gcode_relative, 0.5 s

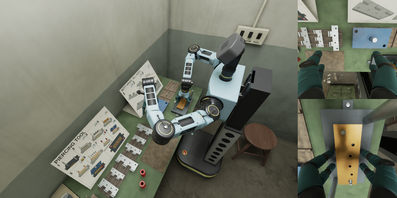R 281 -43 52, 0 0 -100, -100 -1 0, 61, tips 19 -38 131, 19 39 131, -19 38 131, -19 -38 131. L 424 236 221, 0 0 -100, 0 -100 0, 112, tips 19 66 131, 19 -66 131, -19 -66 131, -19 66 131. Base. Camera 84 742 1002, 37 -54 -75, -87 -49 -8

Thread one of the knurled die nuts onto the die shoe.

T1 G91 G1 X24.4 Y-18.1 Z31.3 A0.0 B0.0 C10.0 S38.8
T1 M100 (thumb) 0.0 11.9 0.0
T1 M100 (index) 0.0 -12.3 0.0
T1 M100 (middle) 0.0 -11.8 0.0
T1 M100 (ring) 0.0 12.1 0.0
